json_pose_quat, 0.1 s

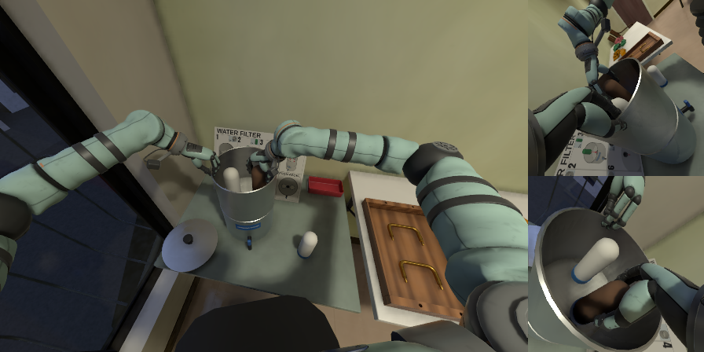R 507 -64 299, -1 -1 -100, 73 69 -1, 57, tips 13 4 104, 18 74 105, 3 74 105. L 511 86 328, 0 -14 -99, -1 99 -14, 0, tips 13 -35 104, 18 -44 105, 3 -43 105. Base. Camera 104 -13 727, 67 -11 -73, -16 -99 1
{"right": {"position": [0.507, -0.064, 0.299], "rotation": [0.001, -0.396, -0.918, 0.005], "gripper": 0.057, "thumb": [0.013, 0.004, 0.104], "index": [0.018, 0.074, 0.105], "middle": [0.003, 0.074, 0.105]}, "left": {"position": [0.511, 0.086, 0.328], "rotation": [0.000, -0.004, 0.998, -0.069], "gripper": 0.000, "thumb": [0.013, -0.035, 0.104], "index": [0.018, -0.044, 0.105], "middle": [0.003, -0.043, 0.105]}, "base": [0.000, 0.000, 0.000]}

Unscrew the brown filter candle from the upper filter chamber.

{"right": {"position": [0.508, -0.063, 0.300], "rotation": [-0.001, -0.564, -0.826, -0.001], "gripper": 0.048, "thumb": [0.012, 0.011, 0.104], "index": [0.018, 0.068, 0.105], "middle": [0.004, 0.067, 0.105]}, "left": {"position": [0.511, 0.086, 0.329], "thumb": [0.019, -0.073, 0.078], "index": [0.016, -0.017, 0.087], "middle": [0.005, -0.025, 0.092]}}
